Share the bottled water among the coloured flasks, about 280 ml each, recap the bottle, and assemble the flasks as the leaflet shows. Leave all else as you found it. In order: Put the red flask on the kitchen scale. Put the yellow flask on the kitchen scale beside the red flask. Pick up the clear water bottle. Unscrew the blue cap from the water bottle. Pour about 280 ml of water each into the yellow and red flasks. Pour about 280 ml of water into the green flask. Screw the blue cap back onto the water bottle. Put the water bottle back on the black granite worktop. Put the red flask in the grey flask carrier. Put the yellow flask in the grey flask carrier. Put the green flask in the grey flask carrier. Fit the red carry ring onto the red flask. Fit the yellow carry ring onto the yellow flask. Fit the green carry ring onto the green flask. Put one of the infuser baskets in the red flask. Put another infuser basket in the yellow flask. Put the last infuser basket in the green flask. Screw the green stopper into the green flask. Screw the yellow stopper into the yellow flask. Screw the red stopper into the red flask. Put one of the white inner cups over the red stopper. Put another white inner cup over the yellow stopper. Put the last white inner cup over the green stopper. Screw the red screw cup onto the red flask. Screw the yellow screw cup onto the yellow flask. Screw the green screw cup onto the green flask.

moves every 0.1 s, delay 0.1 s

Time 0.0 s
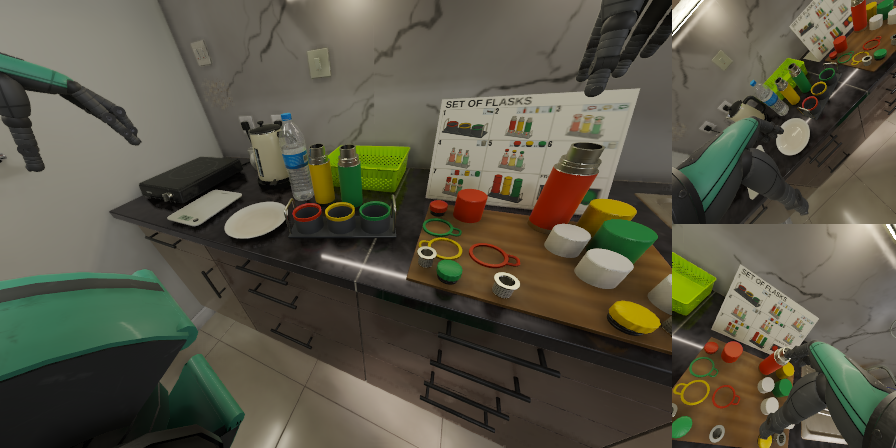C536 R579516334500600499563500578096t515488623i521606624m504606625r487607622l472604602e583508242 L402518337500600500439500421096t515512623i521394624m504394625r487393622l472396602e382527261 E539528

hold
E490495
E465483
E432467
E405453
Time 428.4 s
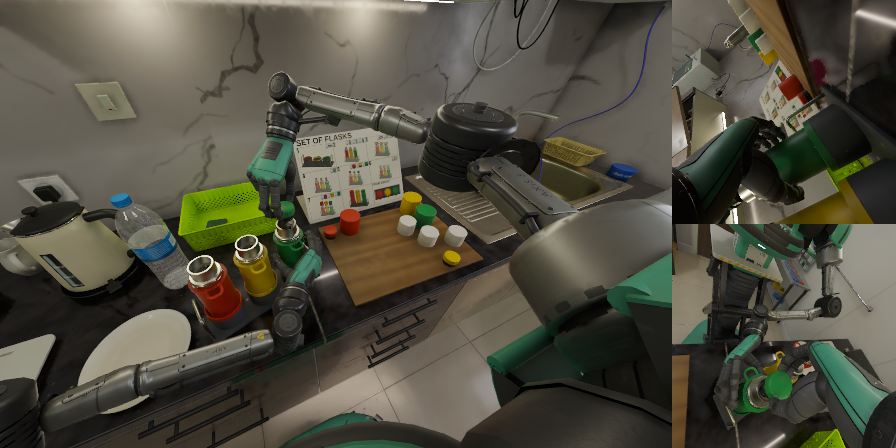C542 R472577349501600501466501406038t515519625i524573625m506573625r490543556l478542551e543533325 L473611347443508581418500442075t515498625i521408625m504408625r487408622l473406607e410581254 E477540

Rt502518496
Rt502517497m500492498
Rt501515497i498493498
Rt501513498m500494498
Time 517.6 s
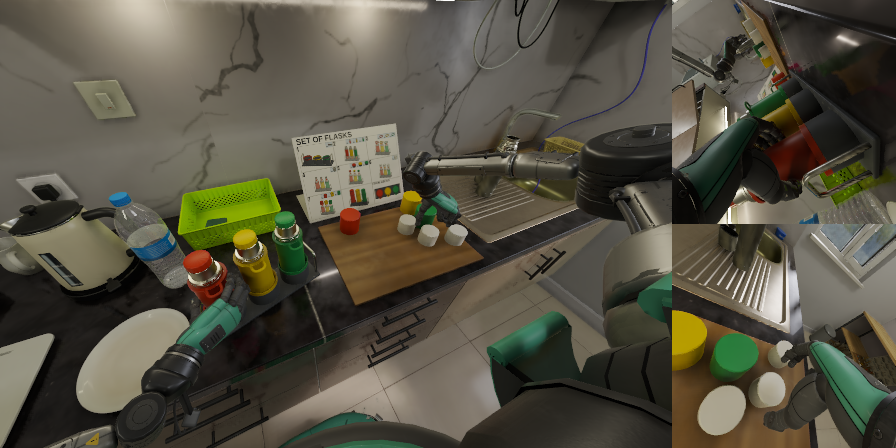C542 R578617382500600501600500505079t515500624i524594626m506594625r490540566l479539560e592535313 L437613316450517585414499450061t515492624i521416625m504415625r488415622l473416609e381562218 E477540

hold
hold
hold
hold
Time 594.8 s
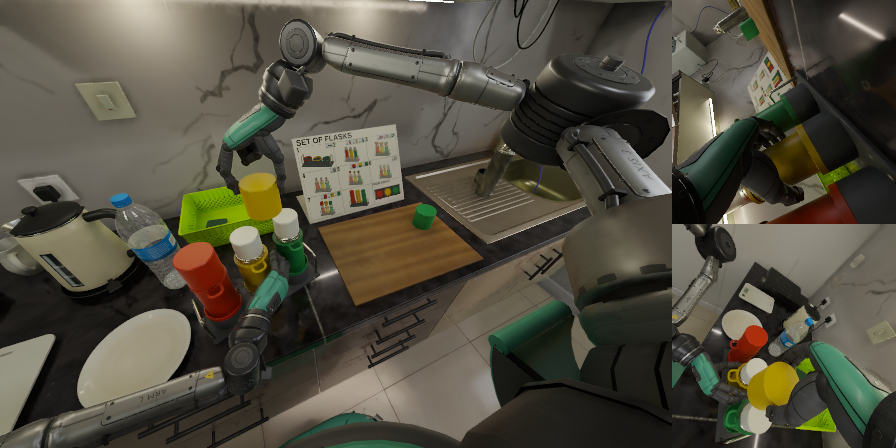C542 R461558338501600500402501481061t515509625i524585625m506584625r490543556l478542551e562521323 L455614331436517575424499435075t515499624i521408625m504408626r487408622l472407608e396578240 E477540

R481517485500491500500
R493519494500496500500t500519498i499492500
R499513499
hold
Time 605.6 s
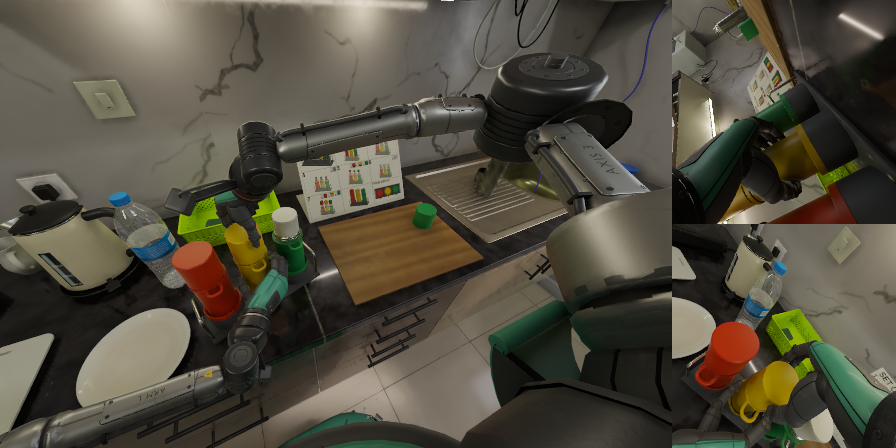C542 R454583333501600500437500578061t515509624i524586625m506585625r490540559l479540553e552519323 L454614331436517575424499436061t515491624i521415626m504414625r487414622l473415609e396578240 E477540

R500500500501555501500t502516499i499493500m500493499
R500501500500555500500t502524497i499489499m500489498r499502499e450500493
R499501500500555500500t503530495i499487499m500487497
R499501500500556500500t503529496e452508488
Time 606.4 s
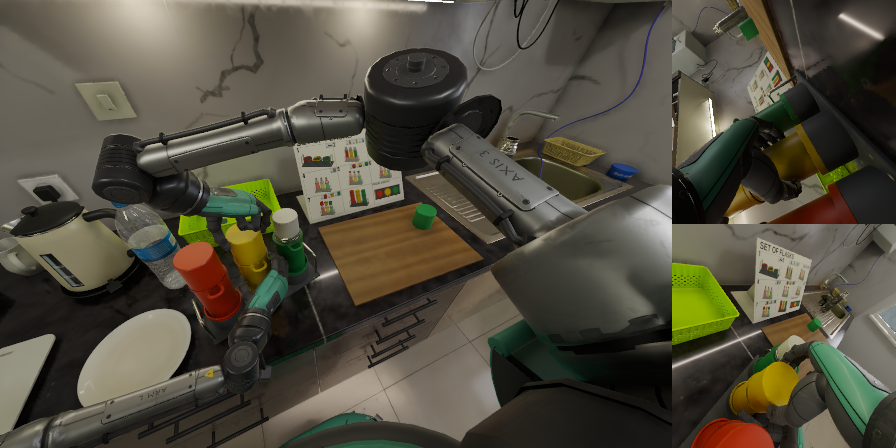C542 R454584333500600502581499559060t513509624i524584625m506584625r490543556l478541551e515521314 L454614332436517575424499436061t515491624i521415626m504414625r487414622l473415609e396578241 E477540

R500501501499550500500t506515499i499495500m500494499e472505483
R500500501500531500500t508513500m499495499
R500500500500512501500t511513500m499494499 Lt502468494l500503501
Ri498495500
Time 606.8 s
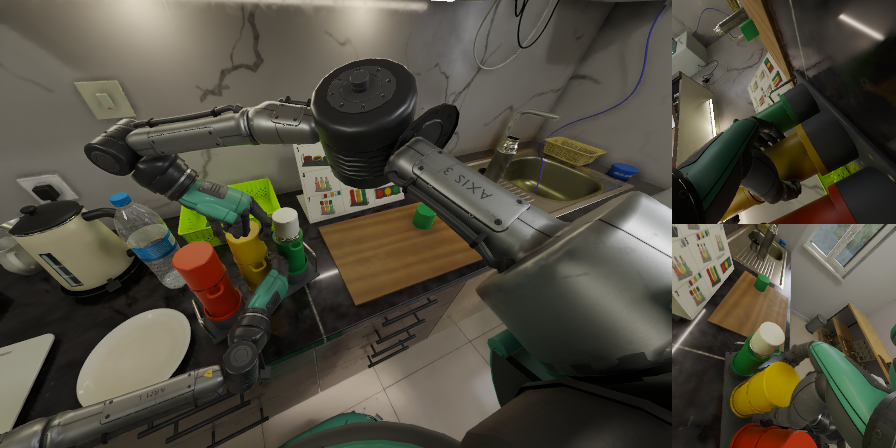C542 R454583333501600502600499507060t508509624i525584626m507585625r490543556l478542551e508522310 L455614332437517576423499436061t514492624i521415625m504415625r488414622l473416609e396578240 E477540

Rt514514500m499493499
Rt515517499i497494499 Ll500502500
Rt515518499i497493499m499492499
hold
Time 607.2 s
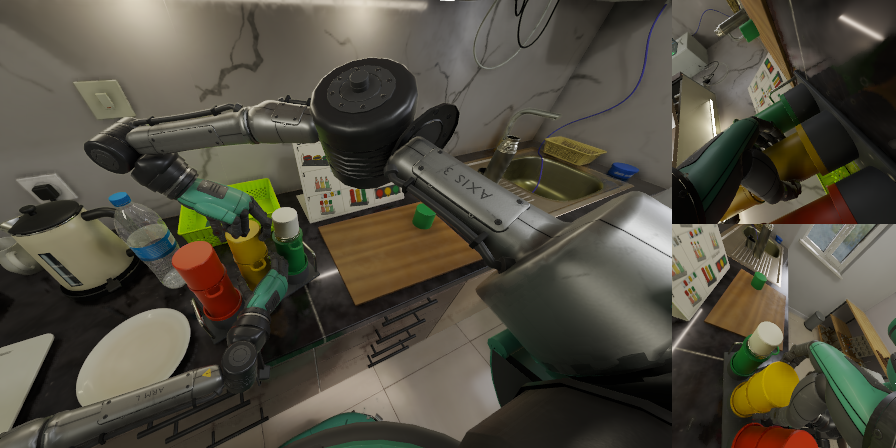C542 R454583333500600502600500507060t509509624i524584625m506584625r490543556l478542551e508522310 L454614332437517576423499437061t514492624i521415625m504415625r488414622l473416609e396577240 E477540

Rt514516499m499493499 Lt503469495i500516499m500509499r500504500
Rt513515499i498494500
hold
Rt512514500m499494499
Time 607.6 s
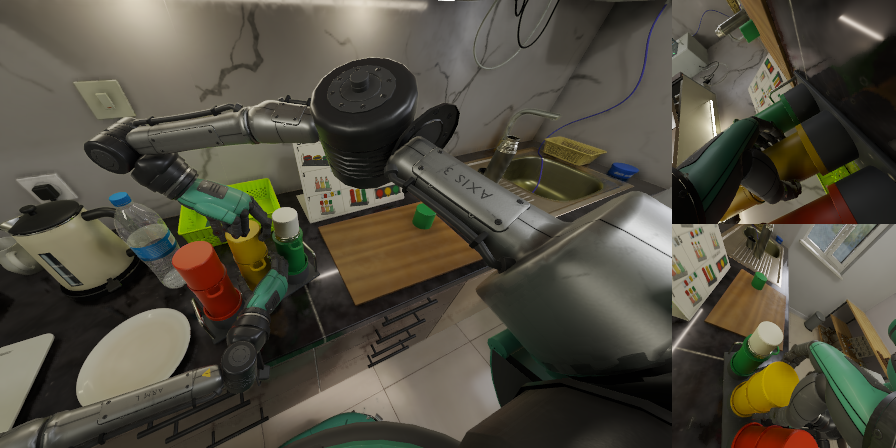C542 R454583333500600502600500507060t509509624i524585625m506584625r490543556l478542551e508522310 L454614332438517576423499437061t514492624i521415625m504414625r488414622l473416609e396577240 E477540

hold
Rt512513500
Rt513514500
Rt513516499m499493499
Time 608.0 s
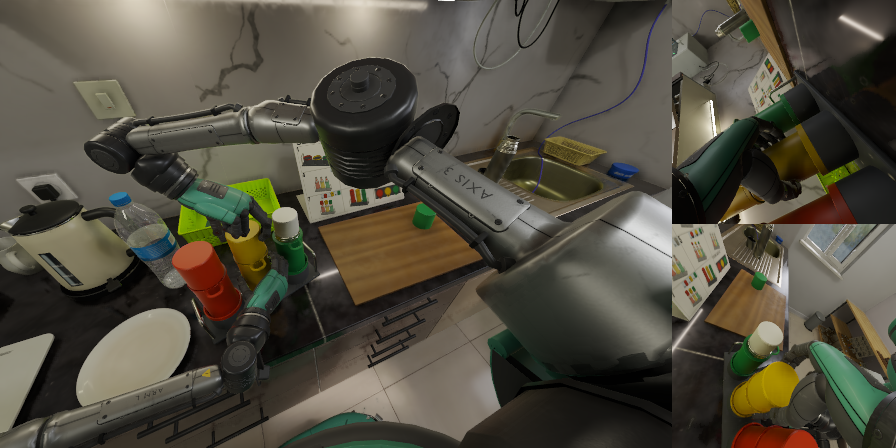C542 R454583333500600502600500507060t509509624i524584625m506584625r490543556l478542551e508522310 L454614332438517576423499437061t514491624i521415625m504414625r488414622l473416609e396577240 E477540

Ri497493500
Lt504470495i499515499
hold
Rm499493499
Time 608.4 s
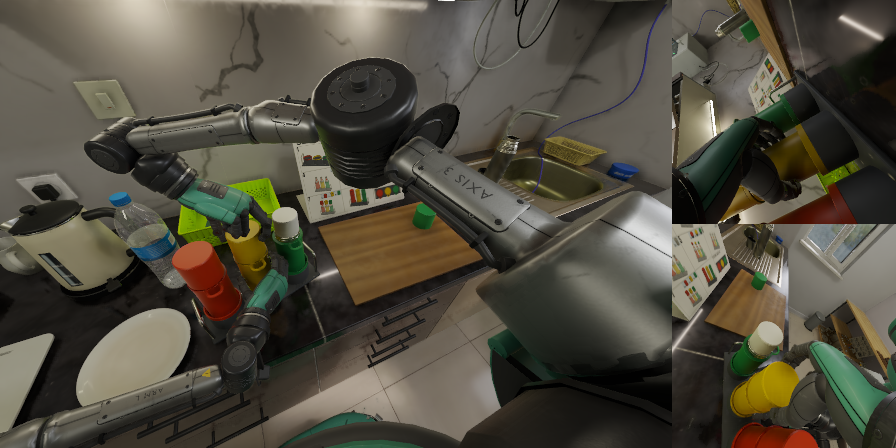C542 R454583333500600502600500507060t509509624i523585626m506584625r490543556l478542551e508522310 L454614332438517576423499437062t514492624i521415625m504414625r488414622l473416609e396577240 E477540

Rt510511500i499495500m499495499 Lt503478497i500511499m500506499r500503500
R500500500t503503500i500499500m500499500 L501500498t501494500i500503500m500502500r500501500l500501500
R501499500t500499500i500501500m500501500 Lt500501500i500499500m500499500r500499500l500499500
Rt500499500i500502500m500502500e498498498 Lt500501500i500499500m500499500r500499500l500498500
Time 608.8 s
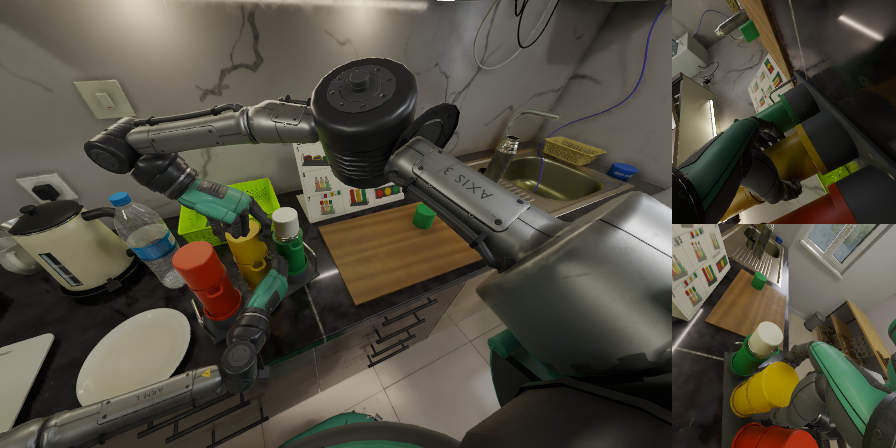C542 R454583333500600502600499507061t508508624i524585626m506584625r490543556l478542551e508522310 L454614331437517576423499437063t514492624i521415625m504414625r488414622l473416609e396577240 E477540

Rt501499500i500502500m500502500 Lt500502500i500498500m500498500r500498500l500497500
R499500500499501500500t502498500i500503500m500503500 Lt500502500i500498500m500498500r500497500l500497500
R499498500t503494500i500506500m500506500r500499502l500499501 Lt500507499i500494500m500494500r500494500l500494499
R500490500498499501500t506488500i500511500m500511500l500499503e501492499 Lt500506500l500494499
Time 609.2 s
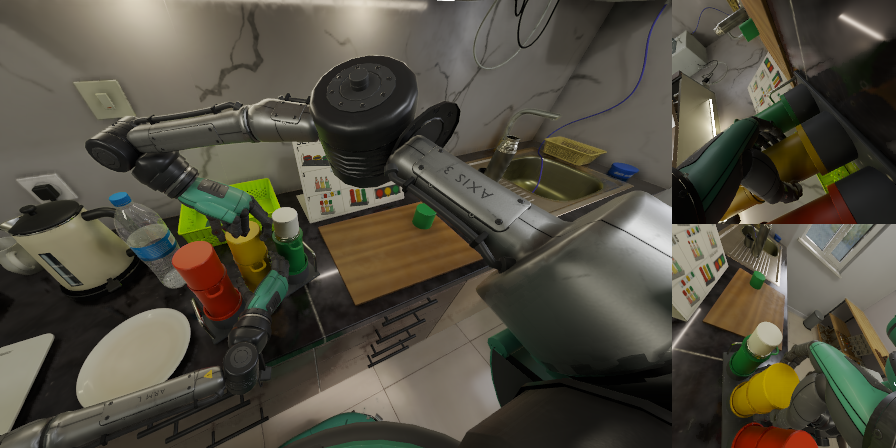C542 R454583333500600502600499506067t508505623i523588626m506587625r490543556l478542551e508522310 L455614331437517575423499436068t514495624i521412625m504411625r487411622l473412609e396578240 E477540

R500483501496497503500t505488501i500511500m501511500r500498506l501498506e505487500 L502499498t501503500i500497500m500497500r500498500l500496499
R499481502492494507500t504493501i500507500r500499504l500499504e510490505 L507499491
R499484503489492510500e516498511 L515500484m500501500
R498487504488490511500m500501500r500500502l501498503e516500511 L524500478501501500500t500499500
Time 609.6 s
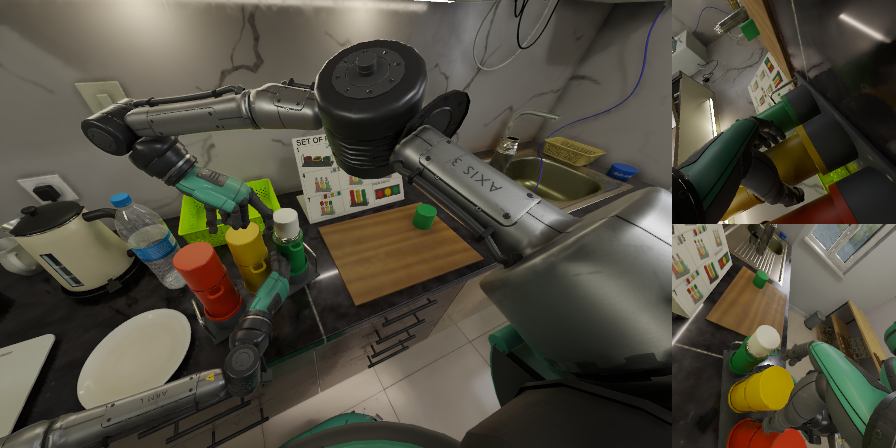C542 R453577334494600493599507512091t514493624i524599626m506599625r490541561l478540556e512519312 L457614329436517575424500436077t515499624i521408625m504407625r487408622l473407608e397579240 E477540

R498491505488490511500e513497508 L530499476501503500500
R498494505487490511500r500500502l501499503e511494505 L533499481502505499500
R499492506488490511500r500500502e514494505 L533496489503507498500
R500492506489490512500r500500502e514496507 L532496493503507498500
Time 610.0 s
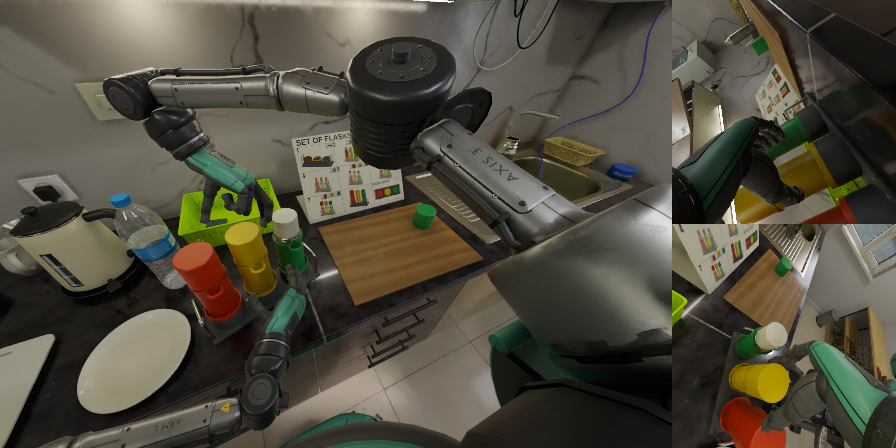C542 R452573335481594473594526523090t514494625i524599626m506599625r490541563l479539559e518517315 L470614320441516579420502440076t515499624i521408625m504408625r487408622l473407608e402584241 E477540

R500492507489489512500r500500502 L532495495503506499500
R501493509490489513500 L532496494503504500500
R503494510491490514500 L531496493503502501500e522510511
R504493511492490514500 L530496493502499503500e527511513
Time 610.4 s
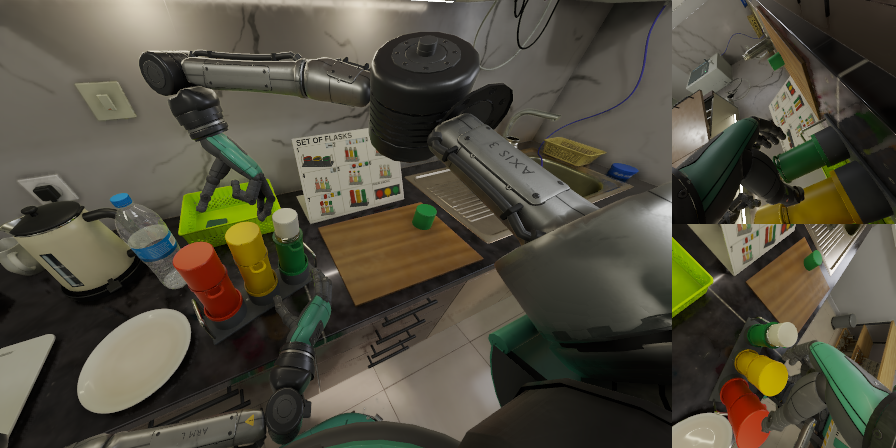C542 R452570338470584455583547531090t514494625i524599626m506599625r490541566l479539559e524518318 L483612318447513584416505446076t515499624i521408625m504408625r487408622l473407608e410588245 E477540

R505493512493490515500 L527497497501497505500
R507494513495490515500 L511499510500496505500
R509494515496490516500 L493500524499497504500
R511496518497490516500 L479500535
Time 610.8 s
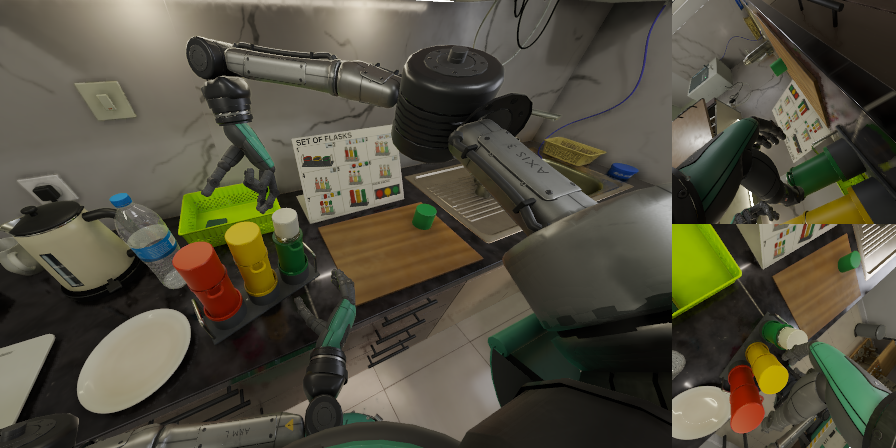C542 R454566343460572443565566538090t514494625i524599626m506599625r490541566l479539559e533520322 L491611320443508582418501443076t515499624i521408625m504408625r487408622l473407608e417590249 E477540

R513498520498490516500 L473500539e486485507
R516500521500490516500 L476499533500500500500e488486507
R520502522502490516500 L485499522
R525505524504491515500 L494500510
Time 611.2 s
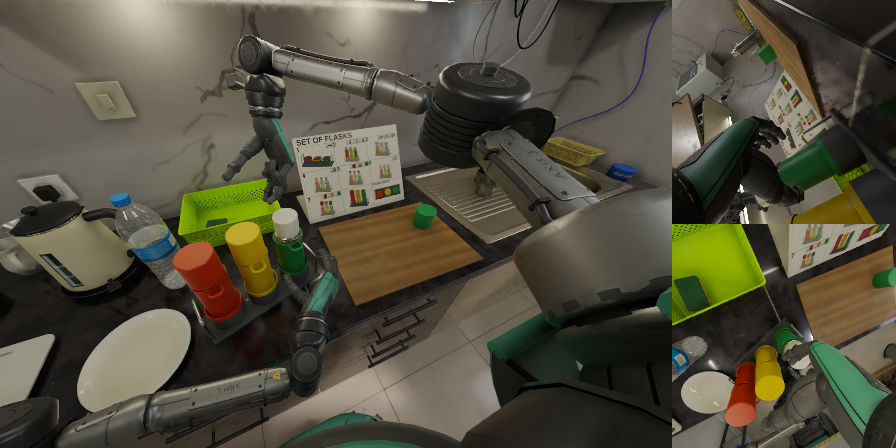C542 R460566351454560435541580544090t514494625i524599626m506599625r490541566l479539559e545524324 L481611334442508581419499442076t515499624i521408625m504408625r487408622l473407608e413585252 E477540

R529507526506491514500 L498499502
R534512528508491514500 L500499499
R537515528510492513500
R538517526511493510500
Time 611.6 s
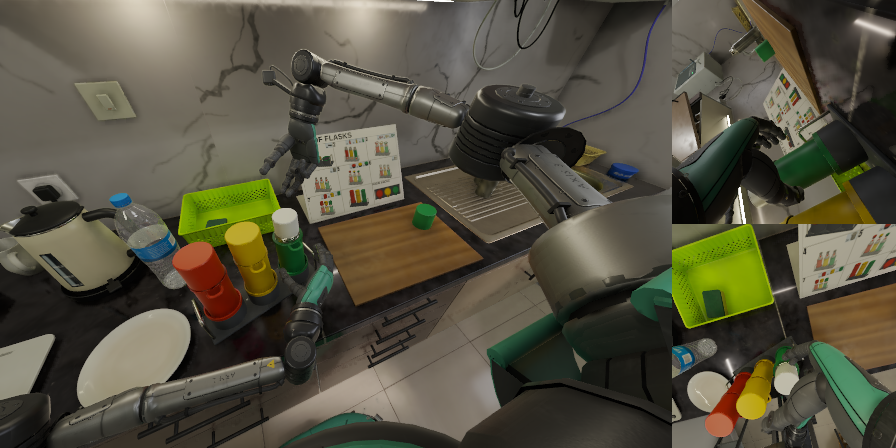C542 R473569362451556434517581556090t514494625i524599626m506599625r490541566l479539559e560531325 L480611336442508581418499442076t515499624i521408625m504408625r487408622l473407608e412585252 E477540

R537516524511494508500
R537518523511494506500
R538519522512494505500e530508491
R541520521513494504500e530506490
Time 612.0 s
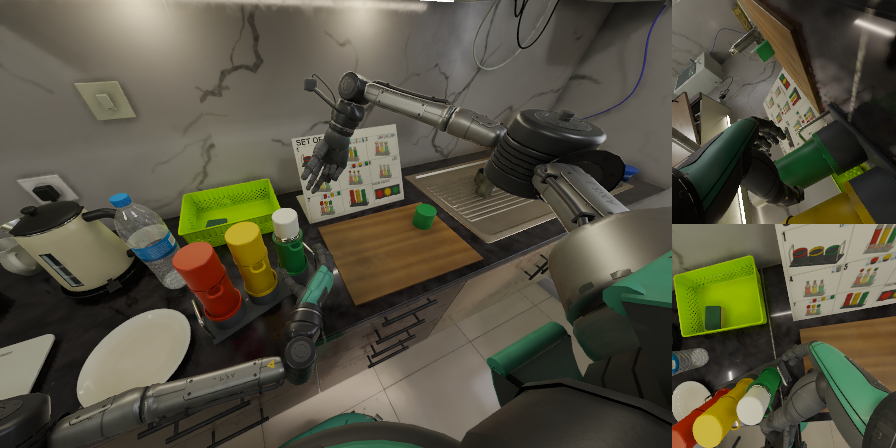C542 R489577373451561439502571570090t514494625i524599626m506599625r490541566l479539559e573535322 L480611336442508581418499442076t515499624i521408625m504408625r487408622l473407608e412585252 E477540

R544521521514494503500
R546521520514494501500
R547522519514494499500
R546522518514495498500
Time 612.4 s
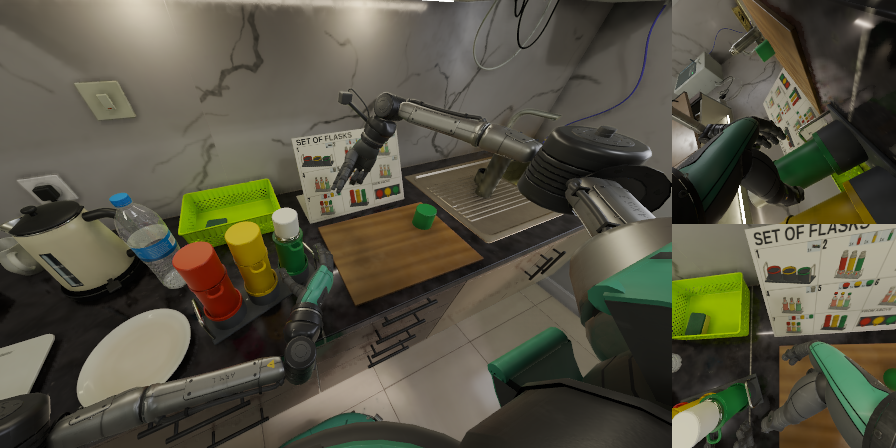C542 R508587382454571448493556583090t514494625i524599626m506599625r490541566l479539559e584539317 L480611336442508581418499442076t515499624i521408625m504408625r487408622l473407608e412585252 E477540

R546522517514495497500
R547521516514494496500
R548520515514494495500e519501487
R549518514514494493500
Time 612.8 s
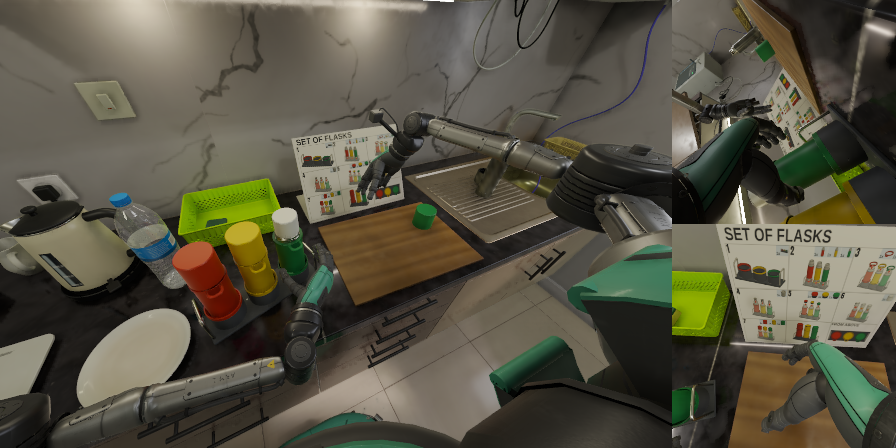C542 R529597390462583460487538591090t514494625i524599626m506599625r490541566l479539559e593541312 L480611336442508581418499442076t515499624i521408625m504408625r487408622l473407608e412585252 E477540

R549517514515494492500
R549516513514493491500
R549515511514493490500
R549513511514493489500
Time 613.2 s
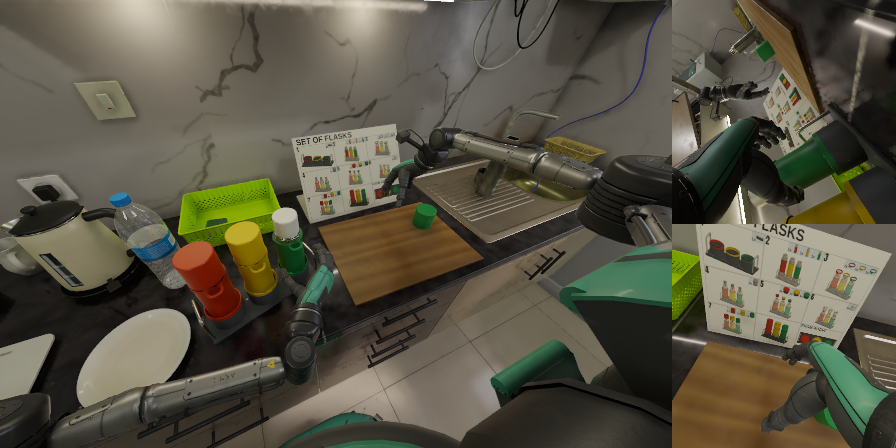C542 R550604397476594475481521596090t514494625i524599626m506599625r490541566l479539559e600542307 L480611336442508581418499442076t515499624i521408625m504408625r487408622l473407608e412585252 E477540

R545511509512494489500
R528507505507496493500
R509502502
hold
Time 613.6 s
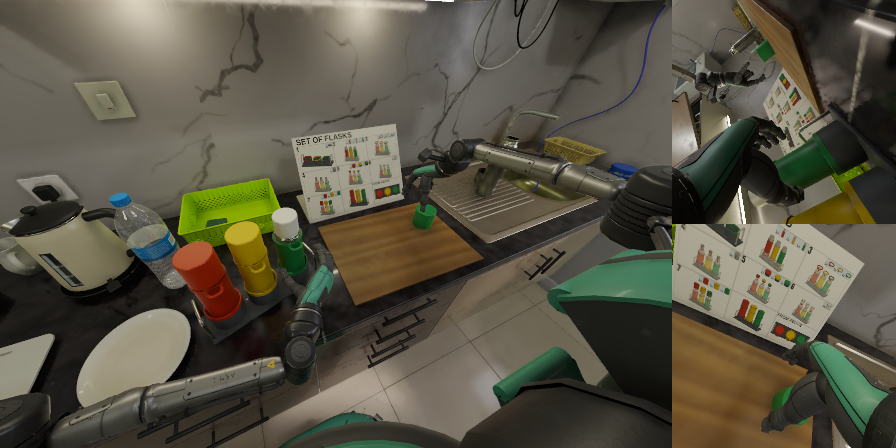C542 R566608400489599487475510596090t514494625i524599626m506599625r490541566l479539559e603543304 L480611336442508581418499442076t515499624i521408625m504408625r487408622l473407608e412585252 E477540

hold
hold
hold
hold
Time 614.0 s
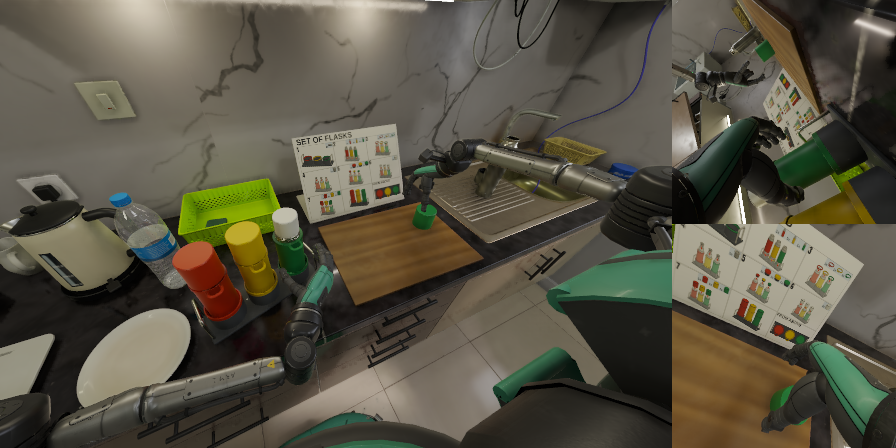C542 R566608400489599487476510596090t514494625i524599626m506599625r490541566l479539559e603543304 L480611336442508581418499442076t515499624i521408625m504408625r487408622l473407608e412585252 E477540

L501500500
hold
hold
hold
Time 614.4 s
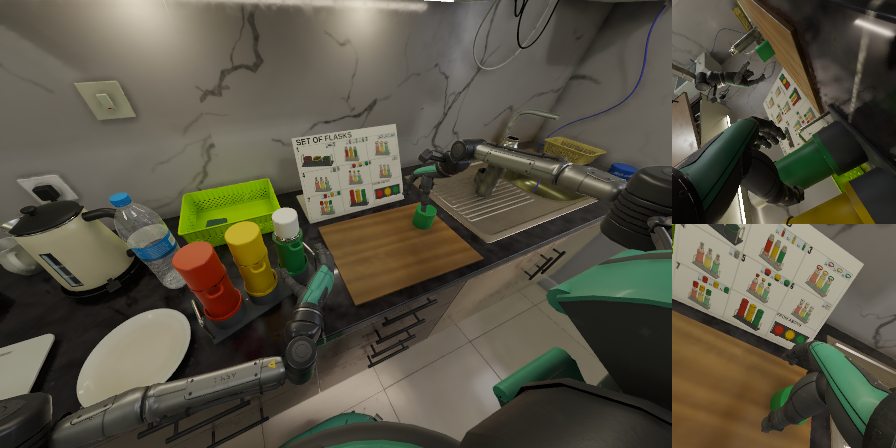C542 R566608400489599487476510596090t514494625i524599626m506599625r490541566l479539559e603543304 L480611336442508581418499442076t515499624i521408625m504408625r487408622l473407608e413585252 E477540

hold
R519505504506497496500
R536510507510495492500
R536509506509496492500
